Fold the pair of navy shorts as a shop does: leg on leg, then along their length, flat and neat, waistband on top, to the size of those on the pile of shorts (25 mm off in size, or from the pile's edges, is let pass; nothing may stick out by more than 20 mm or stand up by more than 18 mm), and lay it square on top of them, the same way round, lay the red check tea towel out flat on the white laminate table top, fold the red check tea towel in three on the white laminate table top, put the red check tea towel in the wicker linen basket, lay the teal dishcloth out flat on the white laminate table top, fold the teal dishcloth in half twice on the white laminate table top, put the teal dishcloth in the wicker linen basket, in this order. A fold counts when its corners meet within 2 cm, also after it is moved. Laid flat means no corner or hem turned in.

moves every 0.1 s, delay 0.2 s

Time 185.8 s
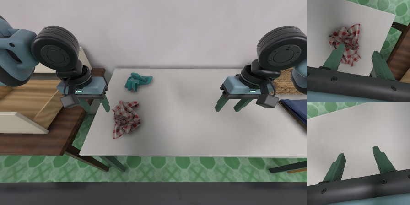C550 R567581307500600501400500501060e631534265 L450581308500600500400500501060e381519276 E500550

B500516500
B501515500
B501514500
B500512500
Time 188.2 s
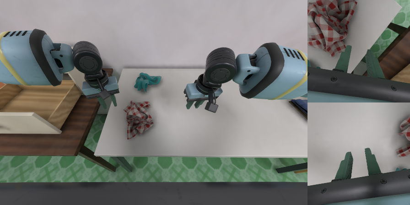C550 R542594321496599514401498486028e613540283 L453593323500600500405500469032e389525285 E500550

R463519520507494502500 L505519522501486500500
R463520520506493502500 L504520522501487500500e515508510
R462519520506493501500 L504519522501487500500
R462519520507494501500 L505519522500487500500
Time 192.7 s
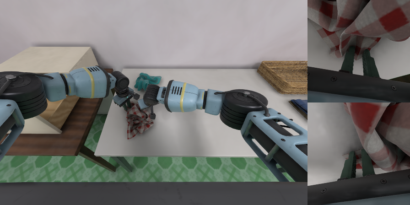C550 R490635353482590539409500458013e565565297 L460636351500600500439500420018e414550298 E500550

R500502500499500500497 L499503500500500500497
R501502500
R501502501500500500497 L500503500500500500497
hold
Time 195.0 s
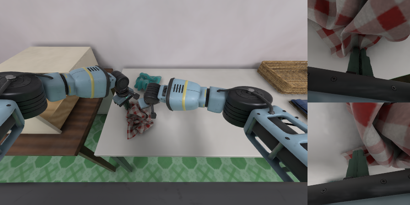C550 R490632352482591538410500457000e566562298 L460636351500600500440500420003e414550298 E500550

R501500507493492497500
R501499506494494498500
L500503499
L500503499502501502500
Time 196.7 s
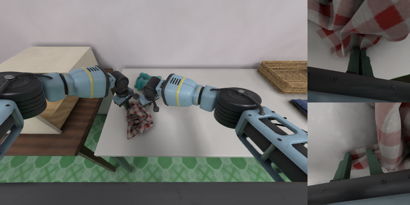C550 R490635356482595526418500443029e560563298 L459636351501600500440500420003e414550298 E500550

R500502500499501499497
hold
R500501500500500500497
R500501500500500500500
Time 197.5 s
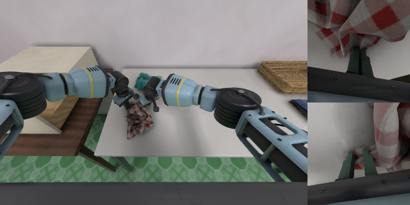C550 R490635356482595526418500443019e560563298 L459636351501600500439501420003e413550298 E500550

R500501501500500500497
hold
R501501501500500499497
hold
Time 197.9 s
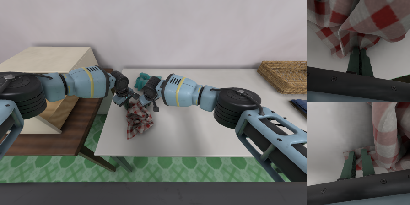C550 R490635356482595526418500443014e560563298 L459636351501600500440501420003e414550298 E500550

R500502501499501500497
hold
R500502500500500499500
R500502500500500499500
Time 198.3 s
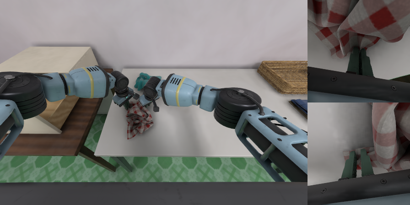C550 R490635356482595526418500443010e560563298 L459636351501600500440500420003e414550298 E500550

hold
hold
R500502500500500500496
hold
hold
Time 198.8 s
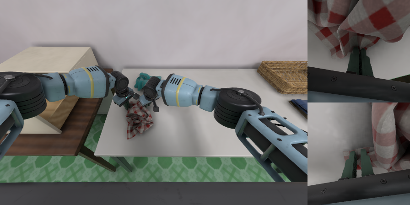C550 R490635356482595526418500443010e560563298 L459636351501600500440501420003e413550298 E500550

hold
R500502500499500499497
hold
R500502500500500500497
R500502500500501500497
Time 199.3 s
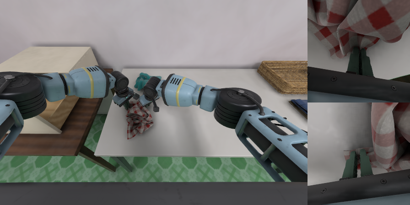C550 R490635356482595526418500443008e560563298 L459636351501600500439501420003e414550298 E500550

hold
hold
hold
hold
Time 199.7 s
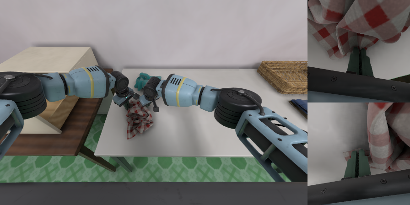C550 R490635356482595526418500443004e560564298 L459636351501600500439501420003e414550298 E500550

hold
R502498501499499499500 L500499501500501501492
R504493501498498498500 L499494501501503502500
R507487502498497498500 L499487503502505503500
R509483502498496499500 L499483503503506503500
R509480502498496499500e508486503 L500480504503507503500
R509480502498496498500 L499480504503507503500
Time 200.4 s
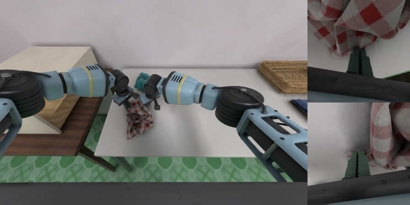C550 R492632356483596524419500441002e561562298 L459633352498600502436500423003e413548298 E500550

R509481501498496498500 L499481504502506503500e501483500
R509482501498496498500 L499482504502506503500e501485500
R510481502498496498500 L500481504503507503500
R510481502498496499500 L499481503503507503500
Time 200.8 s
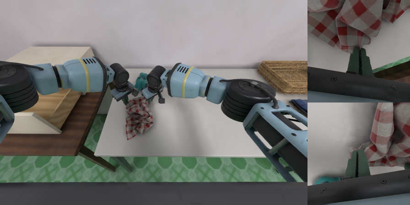C550 R496624357483596520423500436002e564556299 L459625353495600506429501429003e413542298 E500550

R510481502498495499500 L499480503502506503500
R509482502498496498500 L500482503502506502500
R507485502499497499500 L500485503502505502500
R505490501499497499500 L499490502502504502500
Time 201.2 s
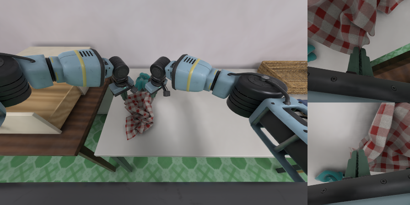C550 R500616358484597517427500432002e567552300 L459617355491599511423500436003e412537298 E500550

R503494500 L500494502
hold
hold
hold
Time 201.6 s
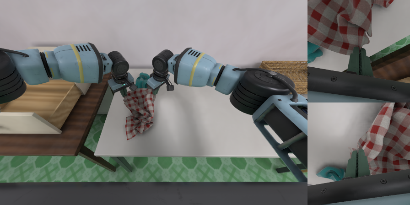C550 R503610358485598514430500428002e568550300 L459611356490598514419500442003e412534297 E500550

hold
hold
R503495498500501500500 L501495498501502500500
R507488496 L502489496503504501500
R511480493501502501500 L504481494506506502500e493482495
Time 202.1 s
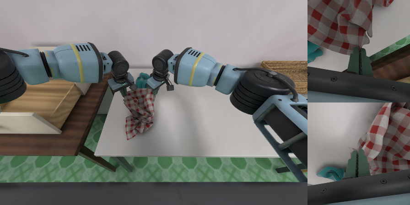C550 R503610358485598514430500428002e568550300 L459611356490598514419500442003e412534297 E500550

R514476490e523485498 L505476492507507503500e493478495
R515474490500502500500e522483497 L506473491507508503500e493479493
R515474490500502500500e521485496 L506473491507508503500
R515474490500502500500e521486495 L505474492507507503500
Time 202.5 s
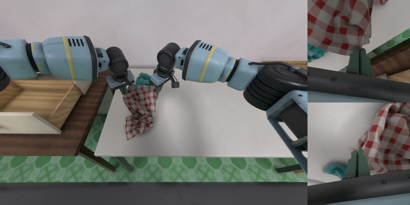C550 R508601355485598516429500430002e575545299 L460602353488596524414502450003e409527295 E500550

R515473490500503501500 L506473492508507502500
R515475490 L506474491508508502500
R515474490500502500500 L506474491507508503500
R514474490501502500500 L506474492507508503500
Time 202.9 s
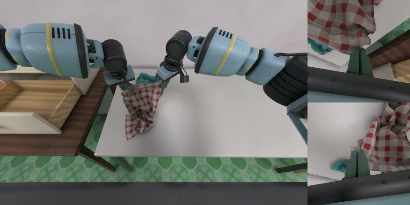C550 R514590350484597517426500433002e584539297 L463591349489592537408505460003e406519292 E500550

R514473490501502500500 L507473492508508503500
R515474490500503500500 L506473491508508503500e497482491
R516474490500503500500 L506473491507508503500
R516474490500503500500e516485491 L505474492507507503500
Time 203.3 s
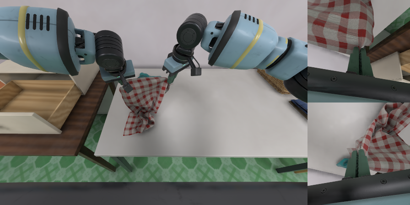C550 R520578346485597519424500435002e592534295 L466579346490587549404505472003e404513289 E500550

R516473491e516484490 L504474492507507503500
R517473491500503500500 L504474491508507503500
R518473491 L504473491508507504500
R519474491500503500500 L503475491507507504500
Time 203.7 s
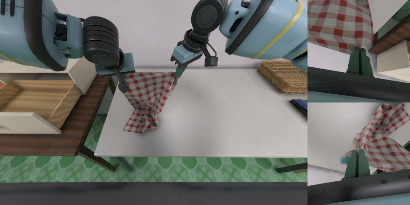C550 R526567341484597519422500437003e598528291 L469567342495580559401505485003e402506285 E500550

R519475492501504499500 L501475492507506504500
R517479493501504499500 L499480494505505504500
R515484496 L497486496504503504500
R510492499 L498494498502501503500
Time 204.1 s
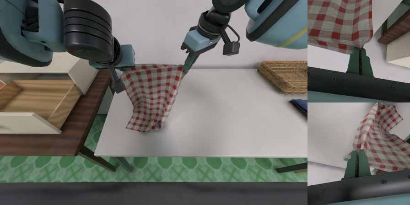C550 R531556337483596521421499439004e603524288 L473555338500572569400503497003e400501281 E500550

hold
L500500501
R499500500
hold
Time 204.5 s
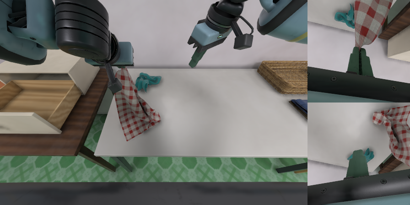C550 R535553336484596521419500441000e605522286 L472553337499571571400500499003e400499280 E500550

R500500500
hold
hold
hold
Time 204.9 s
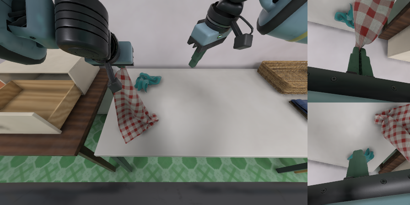C550 R535553336485597521419500441000e605522286 L472553337499571571400500499003e400499280 E500550

hold
hold
hold
hold
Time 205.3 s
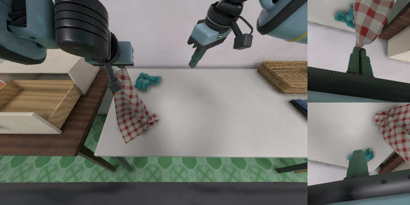C550 R535553336485597521419500441000e605522286 L472553337499571571400500499003e400499280 E500550

hold
hold
hold
hold
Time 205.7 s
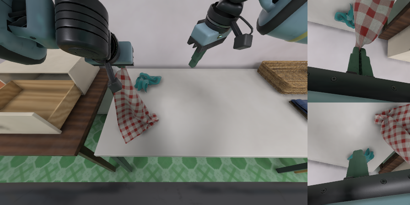C550 R535553336485597521419500441000e605522286 L472553337499571571400500499003e400499280 E500550

hold
hold
hold
hold
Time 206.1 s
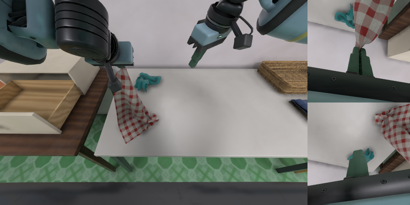C550 R535553336485597521419500441000e605522286 L472553337499571571400500499003e400499280 E500550

hold
hold
hold
hold
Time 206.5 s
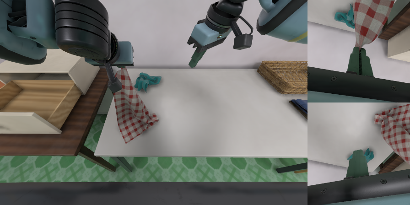C550 R535553336485597521419500441000e605522286 L472553337499571571400500499003e400499280 E500550

hold
hold
hold
hold
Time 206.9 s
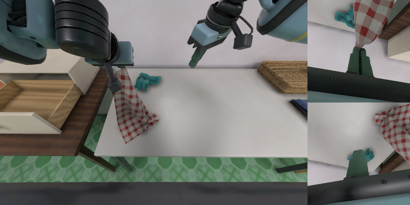C550 R535553336485597521419500441000e605522286 L472553337499571571400500499003e400499280 E500550

hold
hold
hold
hold
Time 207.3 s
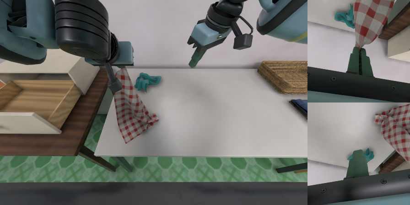C550 R535553336485597521419500441000e605522286 L472553337499571571400500499003e400499280 E500550

hold
hold
hold
hold
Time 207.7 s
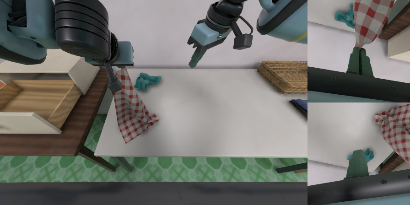C550 R535553336485597521419500441000e605522286 L472553337499571571400500499003e400499280 E500550

hold
hold
hold
hold
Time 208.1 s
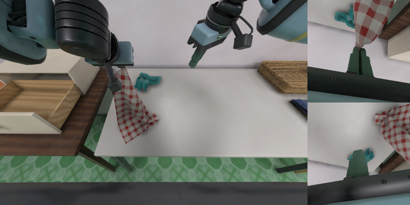C550 R535553336485597521419500441000e605522286 L472553337499571571400500499003e400499280 E500550

hold
hold
hold
hold
